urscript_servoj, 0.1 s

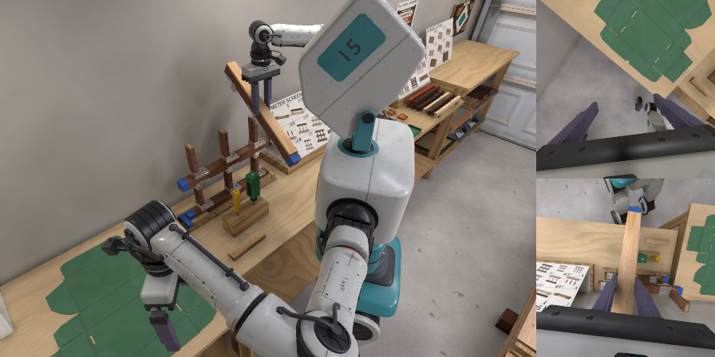R joints 148 44 -125 93 -50 98 70, 423 -269 458, 0 2 -100, 53 85 2, 38. L joints 4 110 14 105 114 -101 38, 346 455 383, 0 0 -100, 33 -94 0, 128. Torso joints 382. Base. Camera 63 718 1020, 25 -72 -64, -95 -32 -1
servoj([2.5843, 0.7721, -2.1821, 1.6146, -0.8810, 1.7138, 1.2302]) # right
rq_move(180) # right
servoj([0.0658, 1.9116, 0.2405, 1.8284, 1.9826, -1.7644, 0.6685]) # left
rq_move(0) # left
set_torso([0.382])
set_base([0.000, 0.000, 0.0000])

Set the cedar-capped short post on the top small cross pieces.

servoj([2.5704, 0.7644, -2.1613, 1.5751, -0.8588, 1.6548, 1.4728]) # right
rq_move(200) # right
servoj([0.0695, 1.9078, 0.2377, 1.8299, 1.9800, -1.7658, 0.6686]) # left
set_torso([0.383])
set_base([0.000, 0.000, 0.0002])
